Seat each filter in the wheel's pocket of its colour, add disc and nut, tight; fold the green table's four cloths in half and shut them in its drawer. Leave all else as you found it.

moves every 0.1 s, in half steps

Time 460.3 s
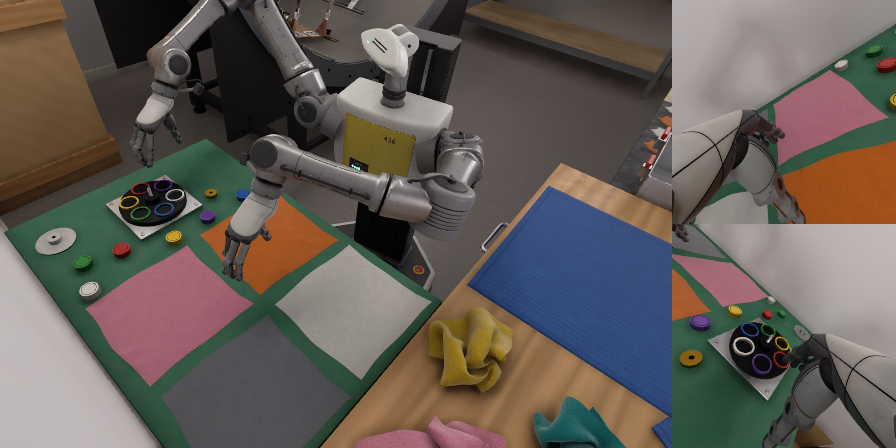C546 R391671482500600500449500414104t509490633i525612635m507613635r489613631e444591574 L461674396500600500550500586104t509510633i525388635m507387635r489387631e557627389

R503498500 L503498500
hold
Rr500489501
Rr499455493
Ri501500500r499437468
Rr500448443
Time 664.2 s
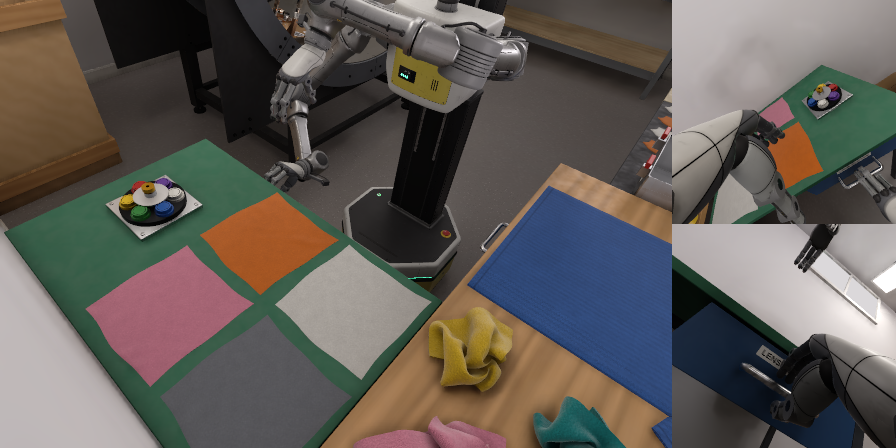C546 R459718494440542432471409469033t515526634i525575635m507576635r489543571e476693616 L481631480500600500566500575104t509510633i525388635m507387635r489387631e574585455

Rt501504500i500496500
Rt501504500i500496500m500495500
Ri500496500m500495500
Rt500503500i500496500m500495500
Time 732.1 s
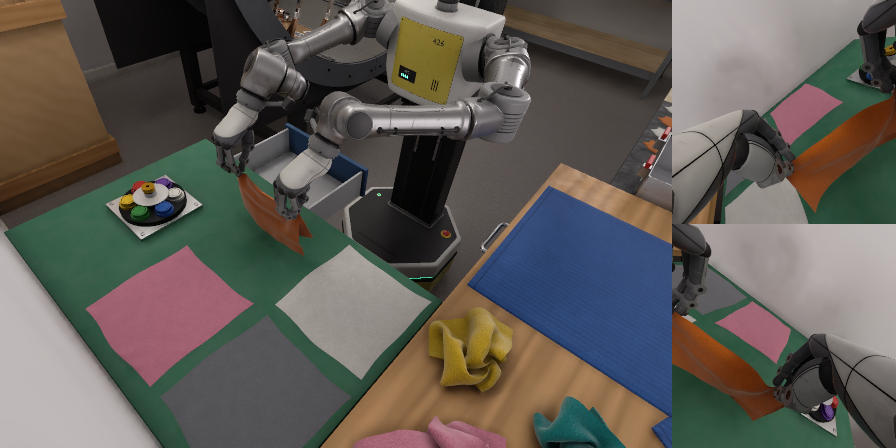C546 R450654445499600499432499427000t518545633i526560635m506558634r488547560e463633549 L485654410499600499573501568000t518453633i526440636m507443635r489453560e591605441

Rt501510496 Lt501490496
Rt501510496 Lt501490496
Rt501510496 Lt501490496
Rt501510496 Lt501490496
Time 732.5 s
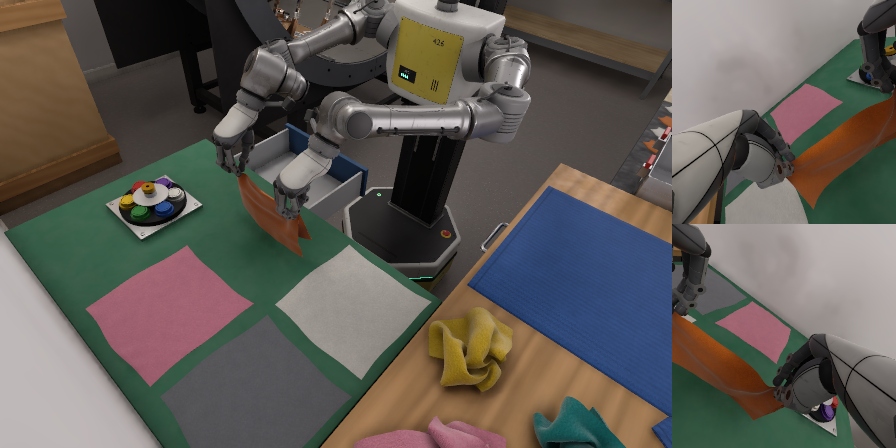C546 R450654445499600499432499427000t518545633i526560635m506558634r488547560e463633549 L485654410499600499573501568000t518454633i526440636m507443634r489453560e591605441

Rt501510496 Lt501490496
Rt501510496 Lt501490496
Rt501510496 Lt501490496
Rt501510496 Lt501490496
Rt501510496 Lt501490496
Rt501511496 Lt501490496
Rt501511496 Lt501490496
Rt501510496 Lt501490496
Rt501510496 Lt501490496
Rt501510496 Lt501490496
Rt501511496 Lt501490496
Rt501511496 Lt501490496
Rt501510496 Lt501490496
Rt501510496 Lt501490496
Rt501510496 Lt501490496
Rt501510496 Lt501490496
Rt501510496 Lt501490496
Rt501511496 Lt501490496 B496499500
Rt501511496 Lt501490496 B485497500
Rt501510496 Lt501489497 B469495500
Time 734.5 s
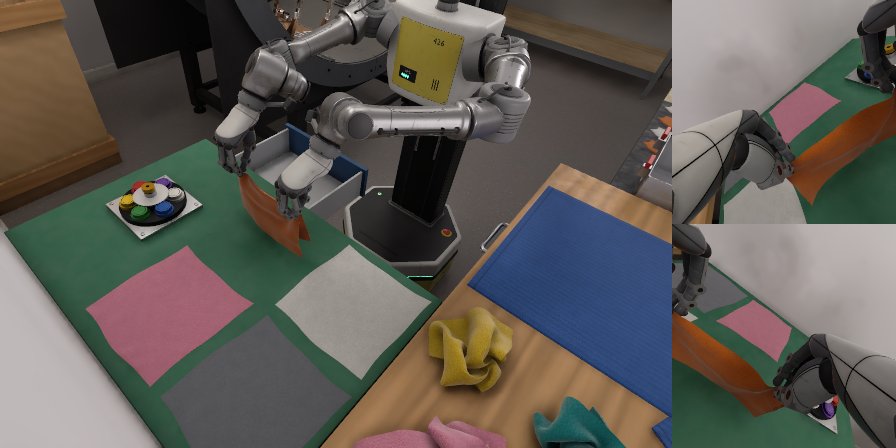C546 R451656448500600500432500427000t518545633i526560635m506558634r488547560e464633551 L487655412499600500573501568000t518454633i525440636m507443634r489453561e593605443

Rt501510496 Lt501489497 B455493500
Rt501510496 Lt501490496 B446491499
Rt501510496 Lt501490496 B441489499
Rt501511496 Lt501490496m499505497 B442489500
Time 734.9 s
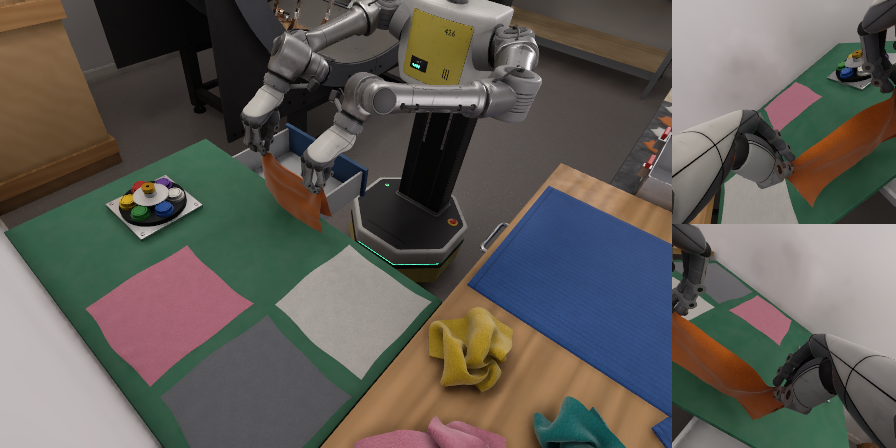C546 R464654469499600499432499427000t518545633i526560635m506558634r488547560e475633570 L499653434499600499573502568000t518454633i526440636m507443635r489453560e604605461

Rt501511496 Lt501489496 B447491500
Rt501510496 Lt501489496 B456493500
Rt501510496 Lt501489496 B469495500
Rt501510496 Lt501490496 B484497500
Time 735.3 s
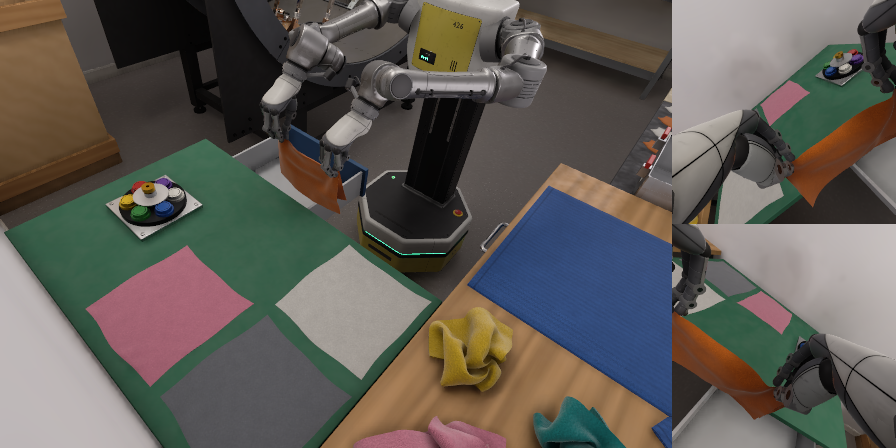C546 R473654483499600499432499427000t518545633i526560635m506558634r488547560e485633585 L508653448499600499573502568000t518453633i526440636m506443634r489453560e613606477

Rt501510496 Lt501490496
Rt501511496 Lt501490496
Rt501511496 Lt501489496
Rt501510496 Lt501489496
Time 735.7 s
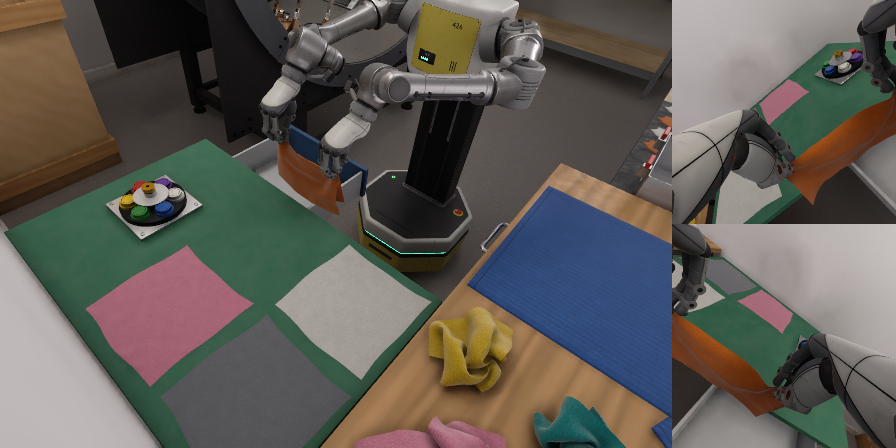C546 R472655482499600499432499427000t518545633i526560635m506558634r488547560e485633587 L507655447499600499573501568000t518453633i526440636m506443634r489453560e613606478

Rt501510496 Lt501489496
Rt501510496 Lt501489496
Rt501510496 Lt501490496
Rt501510496 Lt501490496
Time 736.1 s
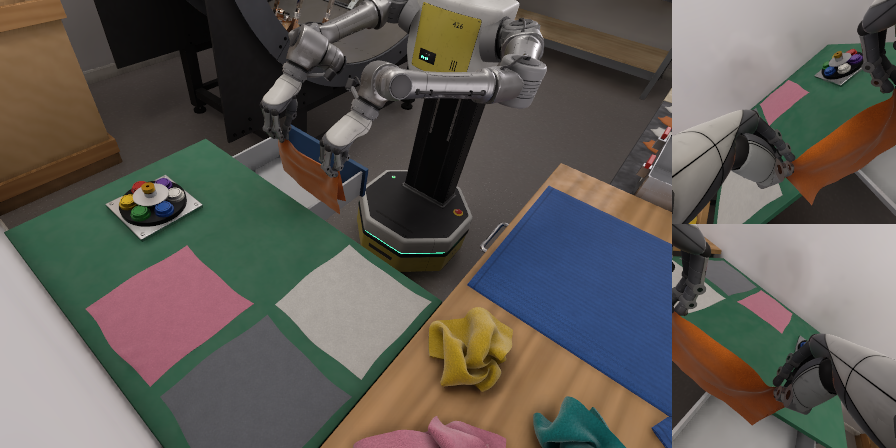C546 R472655483499600499432499427000t518545633i526560635m506558634r488547560e485633587 L508654447499600499573501568000t518453633i526440636m506443634r489453560e614605478

Rt501511496 Lt501489496
Rt501511496 Lt501489496
Rt501510496 Lt501489496
Rt501510496 Lt501490496
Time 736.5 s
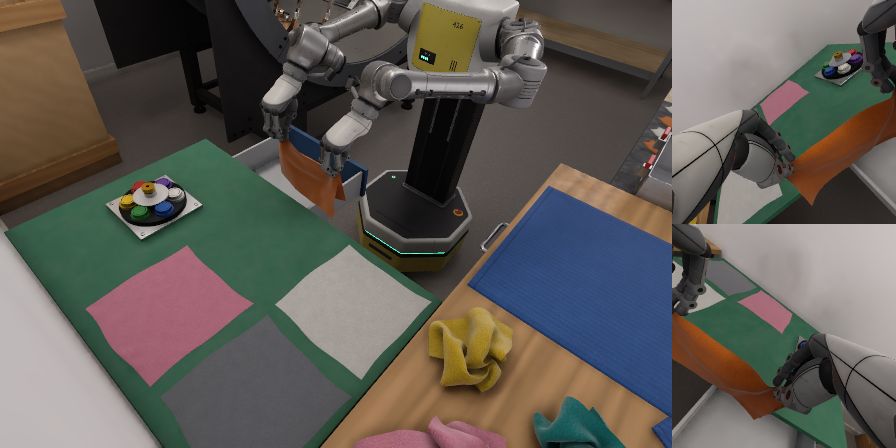C546 R472654483499600499432499427000t518545633i526560635m506558634r488547560e485633587 L508654447499600499573501568000t518453633i526440636m506443634r489453560e614605478

Rt501510496 Lt501490496
Rt501510496 Lt501489496
Rt501511496 Lt501489496
Rt501511496 Lt501489496
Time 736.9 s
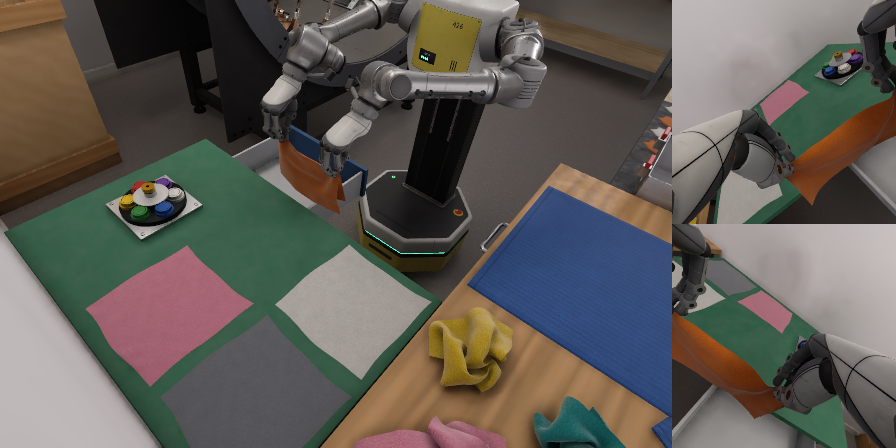C546 R472654483499600499432499427000t518545633i526560635m506558634r488547560e485633587 L508654447499600499573501568000t518453633i526440636m506443634r489453560e614605478

Rt501510496 Lt501490496
Rt501510496 Lt501490496
Rt501510496 Lt501489496
Rt501510496 Lt501489496
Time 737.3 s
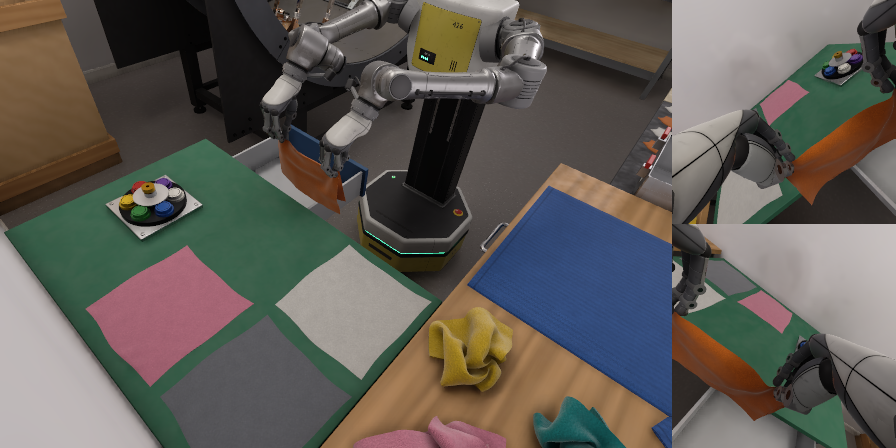C546 R472654483499600499432499427000t518545633i526560635m506558634r488547560e485633587 L508654447499600499573501568000t518453633i526440636m506443634r489453560e614605478

Rt501510496 Lt501489496
Rt501511496 Lt501490496
Rt501511496 Lt501490496
Rt501510496 Lt501489496
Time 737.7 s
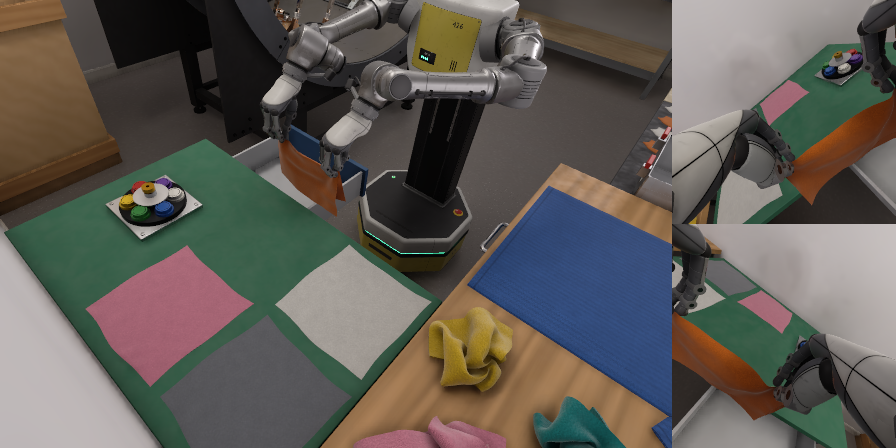C546 R472654483499600499432499427000t518545633i526560635m506558634r488547560e485633587 L508654447499600499573501568000t518453633i526440636m506443634r489453560e614605478

Rt501510496 Lt501489496
Rt501510496 Lt501489496
Rt501510496 Lt501490496
Rt501511496 Lt501490496
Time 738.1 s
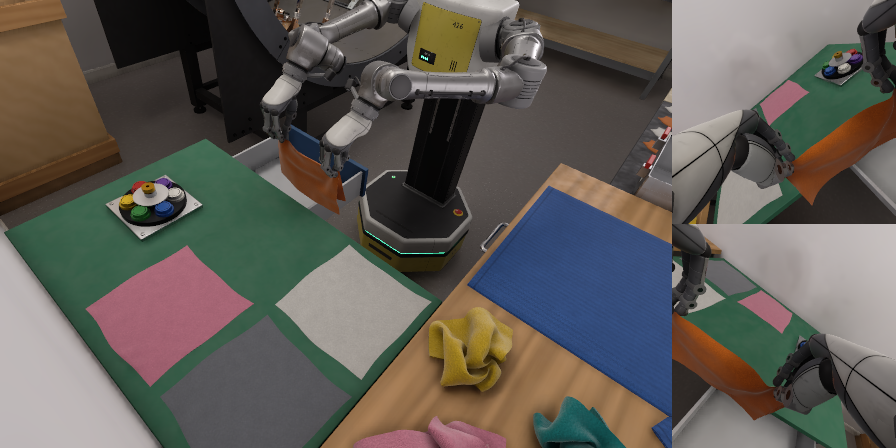C546 R472654483499600499432499427000t518545633i526560635m506558634r488547560e485633587 L508654447499600499573501568000t518453633i526440636m506443634r489453560e614605478

Rt501511496 Lt501489496
Rt501510496 Lt501489496
Rt501510496 Lt501489496
Rt501510496 Lt501490496
R500498506t501510496 L502498504t501490496
R500498508t501510496 L502498510t501489496
R500500517t501511496 L500498517t501489496
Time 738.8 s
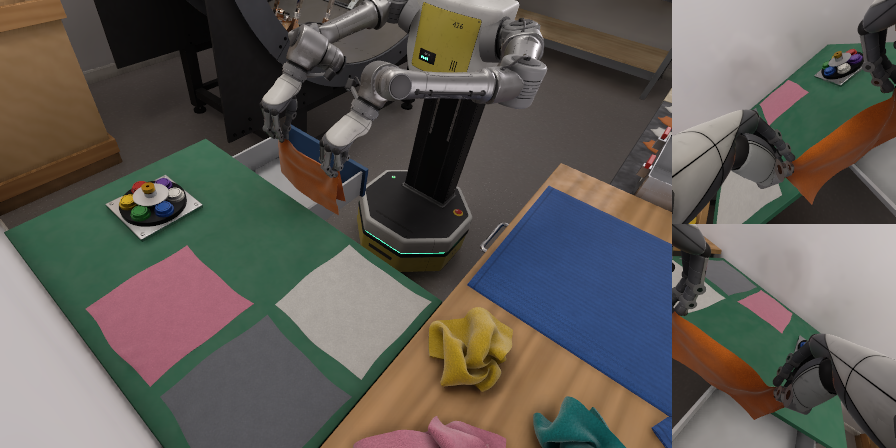C546 R472654483499600499432499427000t518545633i526560635m506558634r488547560e485633587 L508654448499600499573501568000t518453633i526440636m506443634r489453560e614605478

R501500523t501511496 L501498523t501489496
R498500531t501510496 L501500531t501490496
R498498537t501510496 L502500538t501490496
R500500544t501510496 L501500545500498500500t501489496
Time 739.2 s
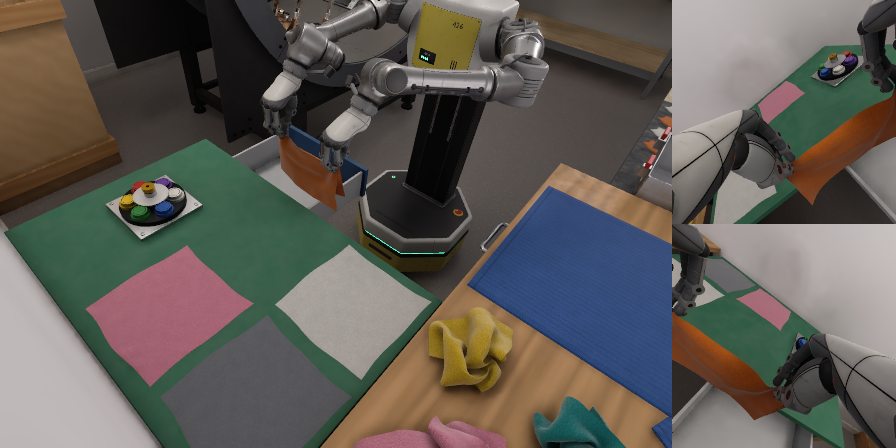C546 R472655489499600499432499427000t518545633i526560635m506558634r488547560e482636592 L507655453499600499573502568000t518453633i526440636m506443634r489453560e615604478

R499502551500498500500t501510496 L500500552t501489496
R497502558t501511496 L500502561t501489496
R497502561t501511496 L499502565t501490496
R497502564t501510496 L500502566t501490496
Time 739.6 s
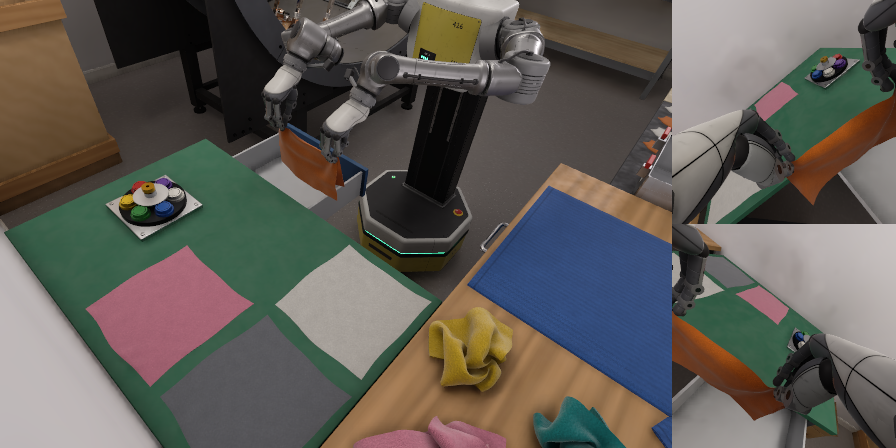C546 R471655498499600498433498426000t518545633i526560635m506558634r488547560e477639602 L507655463498600499572502569000t518453633i526440636m506443634r489453560e614603478

R499502565501498499500t501510496 L500502566501498499500t501489496
R499502565t501510496 L500502564t501489496
R497502564t501510496 L499500565t501489496
R497502564t501510496 L500500564t501490496
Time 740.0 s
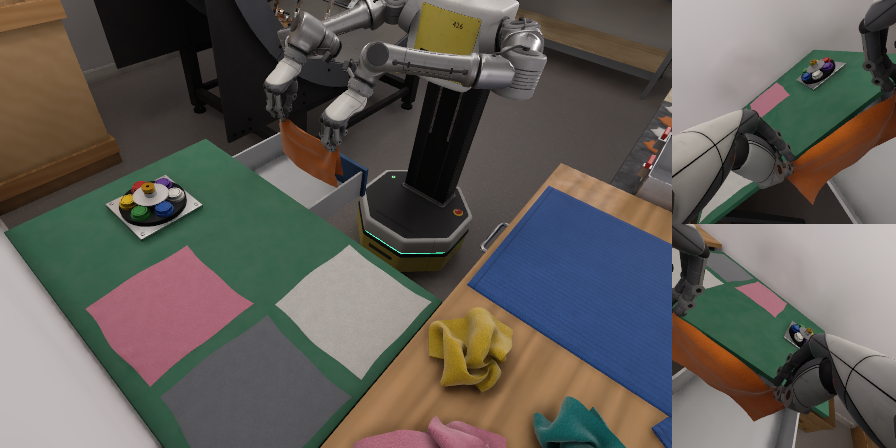C546 R471656513499600498433498426000t518545633i526560635m506558634r488547560e473642613 L507656478499600499572501570000t518453633i526440636m506443634r489453560e612601479

R499502562501498499500t501510496e484504554 L502502565t501490496
R499502562t501511496 L502504565500498500500t501489496
R499502562t501511496 L502502565t501489496
R499506562t501510496 L502506562t501489496
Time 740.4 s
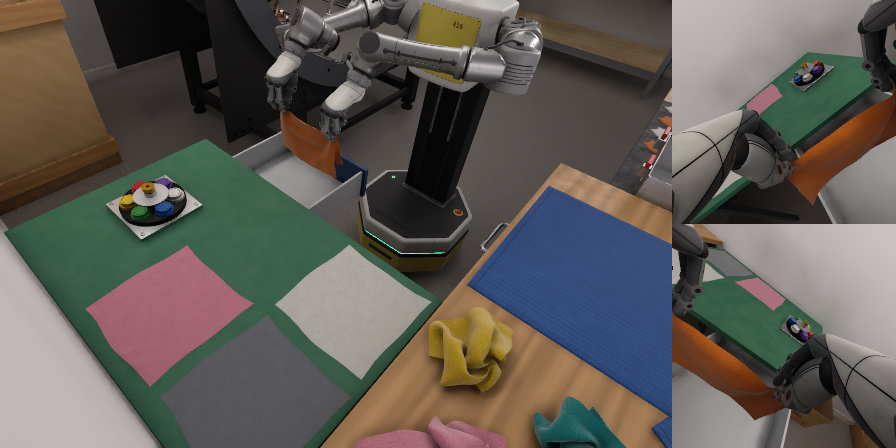C546 R470657524499600498434498425000t518545633i526560635m506558634r488547560e470644625 L507657490499600499571502570000t518453633i526440636m506443634r489453560e609599481

R500512561503498500500t501510496 L502510562t501490496
R500520558t501510496 L503520561t501490496
R501528554t501510496 L503528555500498500500t501490496
R503538544t501510496 L504540548t501489496
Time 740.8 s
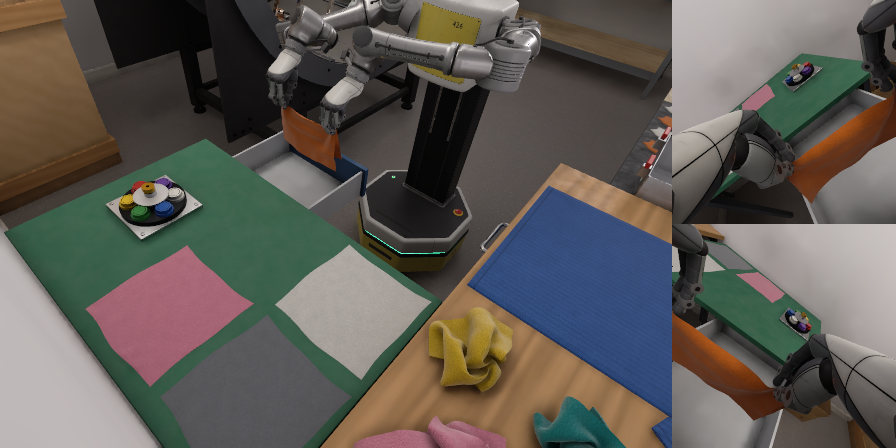C546 R469661538499600499435499424000t518545633i526560635m506558634r488547560e469647638 L506661504498600499571502571000t518453633i526440636m506443634r489453560e604600483

R505548535500498500500t501510496 L505548538501498499500t501489496
R506554522t501511496 L508554527t501489496
R506558514t501511496 L507556515t501490496
R507556510t501510496 L507556510t501490496
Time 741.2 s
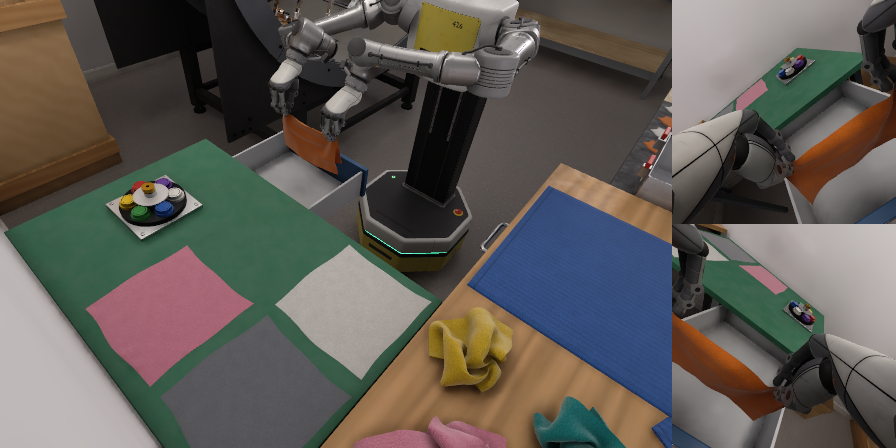C546 R470672543499600499435499424000t518545633i526560635m506558634r488547560e471653645 L507672509499600499570501571000t518453633i526440636m506443634r489453560e600605484

R507552507t501510496 L507554507t501489496
R506546506t501510496 L507548504500498500500t501489496
R506540503500498500500t501510496 L506542503t501489496
R506532503t501510496 L506532503t501490496
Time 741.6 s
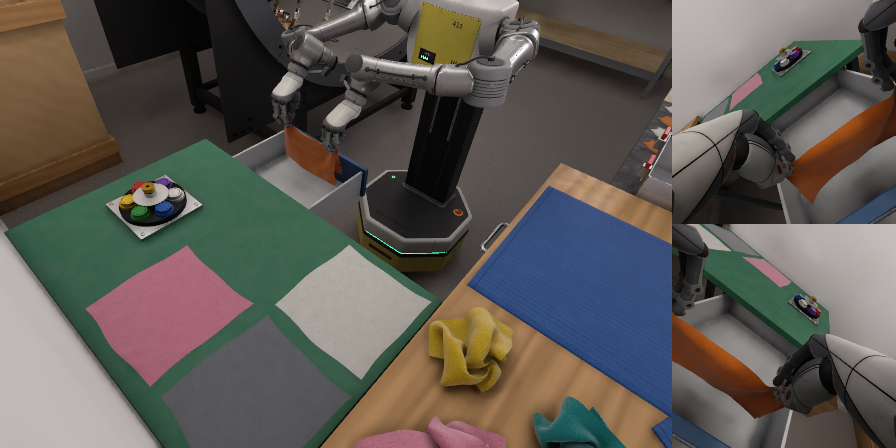C546 R471683544499600499436499424000t518545633i526560635m506558634r488547560e473658648 L508683511500600499570501572000t518453633i526440636m506443634r489453560e599611485

R506524503t501510496 L504524504499500501500t501490496
R506516503t501510496 L506518503t501490496
R504510501t501510496e501502501 L504512501t501489496
R503504500t501510496e499498501 Lt501489496
